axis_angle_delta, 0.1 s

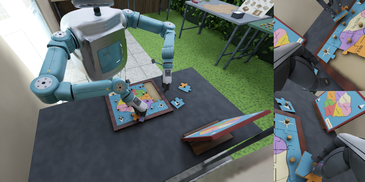R 563 -172 77, -1 -1 -100, 96 28 -1, 1, tips 15 33 125, 16 56 126, 7 43 69. L 554 77 76, 0 0 -100, -71 71 0, 16, tips 15 -25 125, 15 -69 125, 6 -43 74. Base. Camera 796 -450 677, -45 49 -75, 74 67 -1

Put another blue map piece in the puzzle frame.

right position: -0.7 6.7 0.1; rotation: 0.01 -0.03 -1.00 19.0; gripper: 0.0; thumb: 0.0 0.5 -0.1; index: 0.1 -0.6 -0.3; middle: 0.0 0.0 0.0
left position: 3.2 6.2 0.0; rotation: 0.00 0.00 -1.00 9.0; gripper: 1.6; thumb: 0.0 0.1 -0.1; index: 0.0 0.0 0.0; middle: 0.0 0.0 0.0
base: 0.0 0.0 0.0
